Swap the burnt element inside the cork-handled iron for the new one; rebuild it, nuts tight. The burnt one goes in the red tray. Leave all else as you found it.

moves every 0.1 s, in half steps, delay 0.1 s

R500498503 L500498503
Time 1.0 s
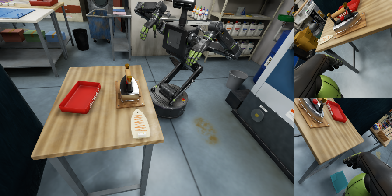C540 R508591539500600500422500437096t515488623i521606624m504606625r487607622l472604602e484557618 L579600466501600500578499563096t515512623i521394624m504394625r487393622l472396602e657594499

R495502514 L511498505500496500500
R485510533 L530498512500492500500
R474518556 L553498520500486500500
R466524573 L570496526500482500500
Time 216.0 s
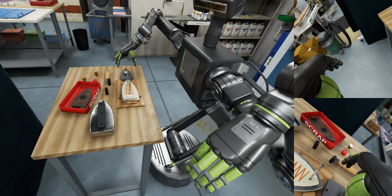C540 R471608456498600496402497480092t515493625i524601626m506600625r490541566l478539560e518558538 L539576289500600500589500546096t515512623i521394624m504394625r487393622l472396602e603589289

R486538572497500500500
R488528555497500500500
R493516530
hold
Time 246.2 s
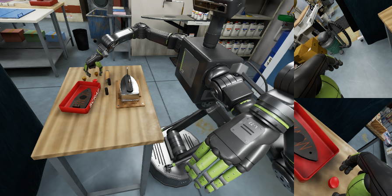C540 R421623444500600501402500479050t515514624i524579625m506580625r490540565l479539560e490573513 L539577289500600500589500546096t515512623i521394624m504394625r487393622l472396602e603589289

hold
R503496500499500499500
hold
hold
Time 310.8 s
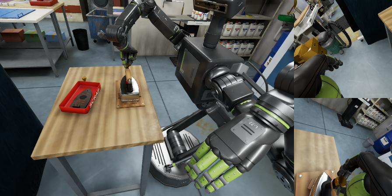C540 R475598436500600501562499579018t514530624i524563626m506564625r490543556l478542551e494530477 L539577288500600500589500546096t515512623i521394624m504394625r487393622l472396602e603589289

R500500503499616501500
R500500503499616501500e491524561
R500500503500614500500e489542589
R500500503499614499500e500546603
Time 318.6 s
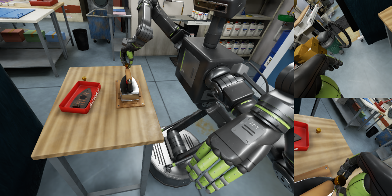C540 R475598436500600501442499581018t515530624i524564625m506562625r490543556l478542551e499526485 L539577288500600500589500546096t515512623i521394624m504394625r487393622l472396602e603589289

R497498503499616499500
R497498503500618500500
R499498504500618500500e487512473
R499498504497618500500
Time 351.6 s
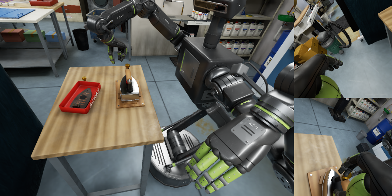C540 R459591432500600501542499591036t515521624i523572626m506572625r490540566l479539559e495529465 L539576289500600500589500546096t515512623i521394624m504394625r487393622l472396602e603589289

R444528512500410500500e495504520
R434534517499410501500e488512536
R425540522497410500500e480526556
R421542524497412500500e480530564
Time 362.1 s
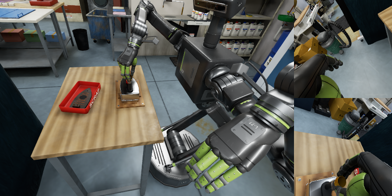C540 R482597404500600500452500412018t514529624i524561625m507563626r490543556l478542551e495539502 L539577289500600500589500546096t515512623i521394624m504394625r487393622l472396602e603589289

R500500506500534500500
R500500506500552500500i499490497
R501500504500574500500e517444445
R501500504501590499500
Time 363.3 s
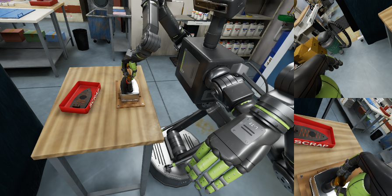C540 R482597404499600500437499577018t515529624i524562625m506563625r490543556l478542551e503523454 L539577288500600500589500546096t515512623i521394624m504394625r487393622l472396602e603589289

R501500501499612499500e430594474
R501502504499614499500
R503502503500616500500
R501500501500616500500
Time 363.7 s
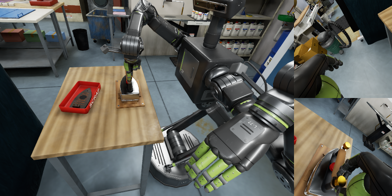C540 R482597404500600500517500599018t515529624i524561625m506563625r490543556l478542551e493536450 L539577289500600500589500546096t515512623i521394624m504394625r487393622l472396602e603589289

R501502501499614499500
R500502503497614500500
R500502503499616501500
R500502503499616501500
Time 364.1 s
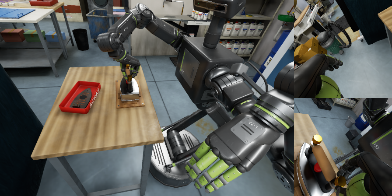C540 R482597404500600501586500551018t514529624i524561625m506563625r490543556l478542551e490539457 L539577289500600500589500546096t515512623i521394624m504394625r487393622l472396602e603589289

R500502503497614500500t503517495
R500502503497616500500e499490596
R500502503499616501500
R500502503499614501500
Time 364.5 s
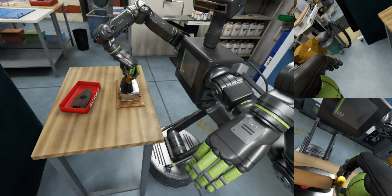C540 R482597404500600501595500468018t515529624i524561625m506563625r490543556l478542551e490536476 L539577289500600500589500546096t515512623i521394624m504394625r487393622l472396602e603589289

R500502503499614501500
R499502504499614501500e552452575
R499502504496598501500
R499502504497574503500e547458529
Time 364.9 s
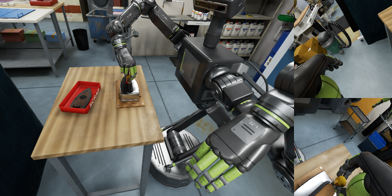C540 R482597404501600501540501408018t515529624i524561625m506563625r490543556l478542551e500526491 L539577289500600500589500546096t515512623i521394624m504394625r487393622l472396602e603589289

R499500504499544501500
hold
hold
R500502503500498503500t504516496m500492497
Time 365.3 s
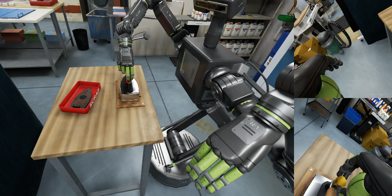C540 R482598404501600500514500401018t515529624i524561625m506563625r490543556l478542551e504523492 L539577288500600500589500546096t515512623i521394624m504394625r487393622l472396602e603589289

R500502503500494503500t502507499i499496499m500496499
R500502506499480501500t500499500i500501500m500501500
R500502506500466500500t499498500i500503500m500503500
R499502504500446500500t499496500i500504500m500504500
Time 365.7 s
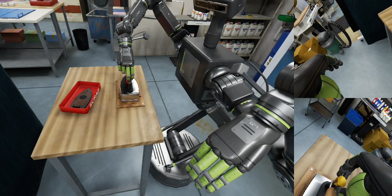C540 R482598404500600500523500403021t515528624i524563626m506564626r490543556l478542551e501526493 L539577288500600500589500546096t515512623i521394624m504394625r487393622l472396602e603589289

R499500501500430503500t500494500i500508500m500506500r500498502l500499501
R499498501499410501500t500496500r500499504l501498505
R500498500500396500500i499503500r500499503l500499504
R500500500500390500500r500499506l500499503
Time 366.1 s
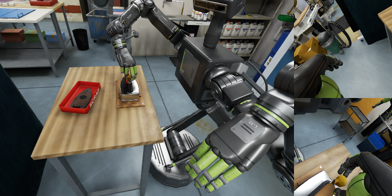C540 R482598405500600500572500431033t515523624i524571626m507571626r490541559l478540554e491537484 L539576289500600500589500546096t515512623i521394624m504394625r487393622l472396602e603589289

R501498501501388501500m500499500l500500502
R503498503501390501500r500499505
R503498503501388501500t500501500r500500502l501500502e497516405
R501498501501388501500r500500502
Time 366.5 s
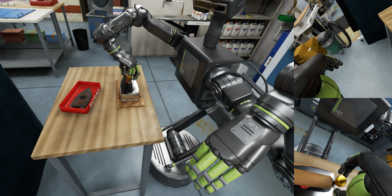C540 R482598404500600499600500507033t515523624i523570626m507570626r490540565l478540557e486544464 L539577288500600500589500546096t515512623i521394624m504394625r487393622l472396602e603589289

R501498501501390501500l500500502
R503498503501390501500e526476436
R503498503501388501500e539452446
R503498503501388501500e535456467
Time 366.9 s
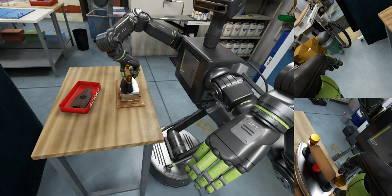C540 R482598404500600500562500579032t515524624i523570626m507570626r490540566l478540559e491539451 L539577288500600500589500546096t515512623i521394624m504394625r487393622l472396602e603589289

R503498503500390500500l501499501
R501498501500388500500e516472507
R500498503499390501500e537442514
R500498503500390500500e541436526
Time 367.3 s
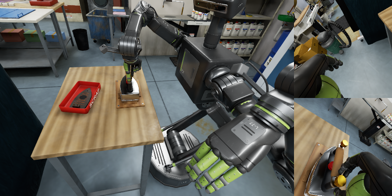C540 R482598404500600500483500598032t515524624i523570626m507570626r490540566l479539560e497531452 L539577289500600500589500546096t515512623i521394624m504394625r487393622l472396602e603589289

R503496503500390500500
R503498503500390500500
R500498503500390500500
R499500504500388500500
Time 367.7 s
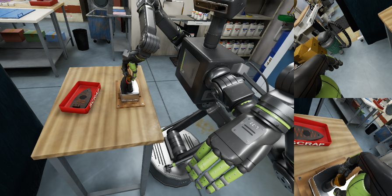C540 R482598404500600500416500554032t515524624i523570626m507570626r490540566l479539560e498526466 L539577289500600500589500546096t515512623i521394624m504394625r487393622l472396602e603589289

R500500503500388500500
R500498503500390500500
R500498503500392500500
R500498503500394500500e489556598
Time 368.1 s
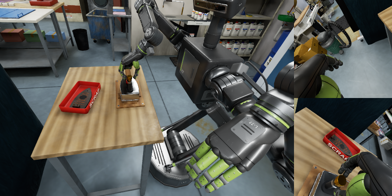C540 R482598404500600501404500473032t515524624i523570626m507570626r490540566l479539560e493535489 L539576289500600500589500546096t515512623i521394624m504394625r487393622l472396602e603589289

R500500503500402500500
R499498501497416500500
R499500501499432499500
R499498501500460500500
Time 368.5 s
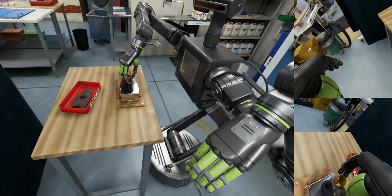C540 R482597404499600500442500418032t515524624i523570626m507570626r490540566l479539560e492546503 L539577289500600500589500546096t515512623i521394624m504394625r487393622l472396602e603589289

R499498501500484500500
hold
hold
hold
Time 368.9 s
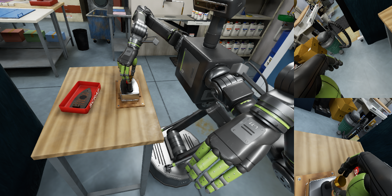C540 R482597404500600500453500412032t515524624i523570626m507570626r490540566l479539560e491547503 L539577288500600500589500546096t515512623i521394624m504394625r487393622l472396602e603589289

hold
R501500504
R501502504
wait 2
Rt500502500i500497500m500497500
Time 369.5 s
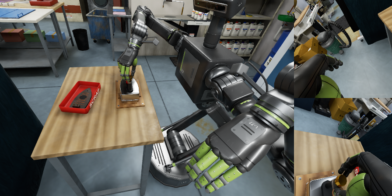C540 R482598405500600500453500412031t515524624i523570626m507570626r490540566l479539560e491548504 L539577289500600500589500546096t515512623i521394624m504394625r487393622l472396602e603589289

Rt500505500i500494500m500494500
Rm500494500
Rt500504500i500494500m500494500
R500498503500502500500t500504500i500499500m500499499
R500498503500508500500t500501500
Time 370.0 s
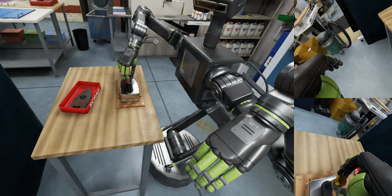C540 R482598404500600500453500412022t515528624i524565626m507565626r490540566l479539560e491547504 L539577288500600500589500546096t515512623i521394624m504394625r487393622l472396602e603589289

R500498503500526500500t501505499i500495499m500495498r500500499l500500499e505476489
R501498501500548500500t501511496i499491497m499491497r500500497l500500498
R501500501500572500500t502516495i498489497m499489497l501500497
R503500503500592500500i498490497r500500497
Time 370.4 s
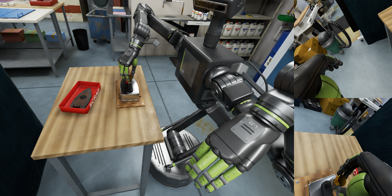C540 R482598404500600500431500427019t514530624i524563626m506563625r490540564l479539558e493541498 L539576289500600500589500546096t515512623i521394624m504394625r487393622l472396602e603589289

R503498503500604500500m500492497r500500497l501501497e513436406
R501498501500612500500r500500497
R501498501500616500500r500500497l500500498
R501498501500618500500t502516495r500500497l500500498e516466382
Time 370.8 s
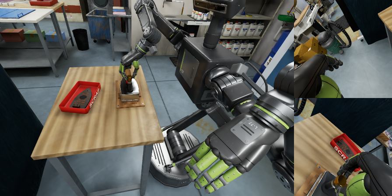C540 R482598404500600500400500497018t515530624i524563626m506563625r490540561l480540555e495529477 L539577288500600500589500546096t515512623i521394624m504394625r487393622l472396602e603589289

R501498501501616499500
R501498501501618499500r500501498l500501498
R500498503500616500500e510508418
R500498503500616500500
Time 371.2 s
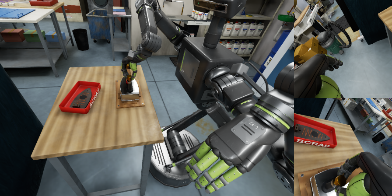C540 R482598404500600500434500575018t514530624i524563626m506563625r491540558l479540552e498528457 L539577288500600500589500546096t515512623i521394624m504394625r487393622l472396602e603589289

R501498501500616500500r499501499l500501499e477548455
R500498503500616500500e466560475
R499498504499614499500
R500498503500614500500r500501499l500501499
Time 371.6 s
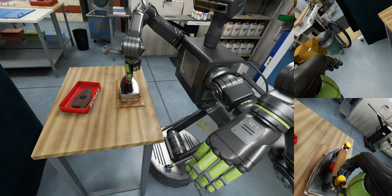C540 R482598404500600500514500599018t514529624i524563626m506563625r490541557l479541551e493537450 L539577289500600500589500546096t515512623i521394624m504394625r487393622l472396602e603589289

R501498504500616500500
R501498504499616501500
R501498504499616501500
R501498504500616500500e494488564
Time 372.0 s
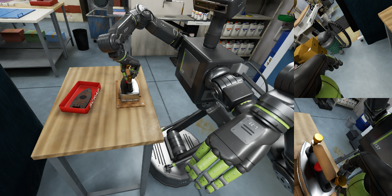C540 R482598404500600500585500553018t514529624i524563626m506563625r490542556l478542551e489540457 L539577288500600500589500546096t515512623i521394624m504394625r487393622l472396602e603589289

R501498504500614500500e494490581
R501498504499616501500
R501498504499618501500t504517495r500501499
R501498504499616501500
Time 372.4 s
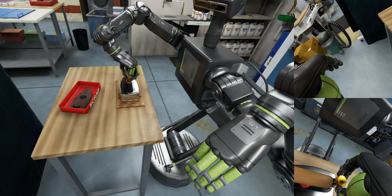C540 R482598404500600501595500470018t514530624i524563626m506563625r490542556l478542551e490536476 L539577289500600500589500546096t515512623i521394624m504394625r487393622l472396602e603589289

R501498504499616501500
R501498504499614501500
R503498506499596501500
R503498506499574501500e549458527
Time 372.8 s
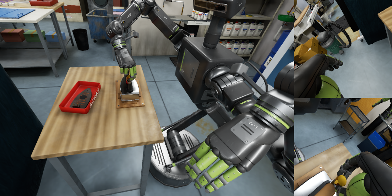C540 R482598404501600501540501408018t514530624i524563626m506563625r490543556l478542550e501525490 L539577289500600500589500546096t515512623i521394624m504394625r487393622l472396602e603589289

R501498504499544501500
hold
R503498503500502503500
hold
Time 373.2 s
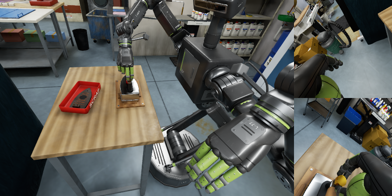C540 R482598404501600500514500401018t514530624i524563626m506563625r490543556l478542550e504522492 L539577288500600500589500546096t515512623i521394624m504394625r487393622l472396602e603589289

Rt503515496m500493498
Rt502507498i499496499m500497499
R501498504500496500500t500499500i500501500m500501500
R501498504500484500500t500497500i500503500m500503500
R501498504500472500500t500496500i500504500m500504500
